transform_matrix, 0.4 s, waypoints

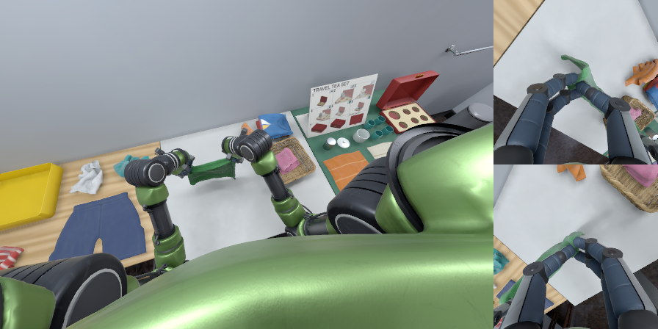R 428 -56 1064, 22 0 -97, -62 -77 -14, 0, tips 0 -9 145, 12 5 148, -12 4 147. L 426 139 1065, 22 0 -98, 64 -76 14, 0, tips 0 9 143, 12 -5 147, -12 4 143. Base. Camera 92 -17 1682, 42 -12 -90, -27 -96 0
right matrix: 0.750 -0.622 0.225 0.428 -0.638 -0.770 -0.002 -0.056 0.175 -0.142 -0.974 1.064; gripper: 0.000; thumb: 0.000 -0.009 0.145; index: 0.012 0.005 0.148; middle: -0.012 0.004 0.147
left matrix: 0.740 0.635 0.222 0.426 0.651 -0.759 0.004 0.139 0.171 0.142 -0.975 1.065; gripper: 0.000; thumb: 0.000 0.009 0.143; index: 0.012 -0.005 0.147; middle: -0.012 0.004 0.143
base: 0.000 0.000 0.000

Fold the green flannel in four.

right matrix: 0.750 -0.622 0.224 0.428 -0.638 -0.770 -0.003 -0.057 0.175 -0.141 -0.974 1.064; thumb: 0.000 0.019 0.128; index: 0.012 -0.020 0.133; middle: -0.012 -0.018 0.135
left matrix: 0.739 0.636 0.222 0.426 0.651 -0.759 0.005 0.140 0.171 0.141 -0.975 1.065; thumb: 0.000 -0.015 0.129; index: 0.012 0.017 0.135; middle: -0.012 0.016 0.136
